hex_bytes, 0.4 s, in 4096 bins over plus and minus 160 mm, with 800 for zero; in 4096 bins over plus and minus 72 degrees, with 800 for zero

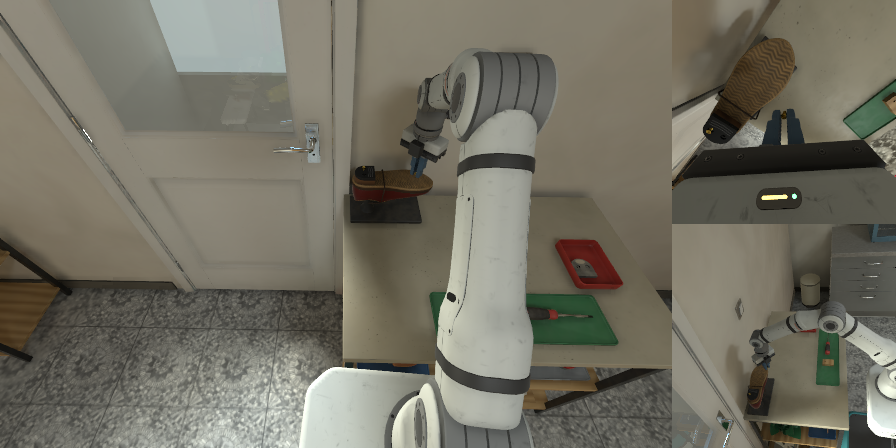R 226 588 678, 0 100 -1, 72 0 -69, 8. Base. Head 5 50. Camera 820, 0 77 64, 100 0 0

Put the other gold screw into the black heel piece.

5FC3938317F780271CF36800800800800800
